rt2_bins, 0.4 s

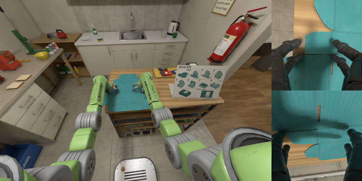R 734 -116 888, 45 9 -89, 0 100 10, 126, tips 18 -75 147, 18 74 147, -18 74 147, -18 -74 147. L 737 163 890, 46 -15 -87, -1 -99 16, 67, tips 18 42 147, 18 -41 147, -18 -41 147, -18 41 147. Base. Head -6 48. Camera 112 -8 1554, 66 -7 -75, -10 -99 0

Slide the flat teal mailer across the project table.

0 86 130 128 127 139 130 0 128 128 128 128 128 128 128 128 128 128 128 128 86 130 127 129 139 126 120 128 128 128 128 128 128 128 128 128 128 128 128 128 128 128 128 128
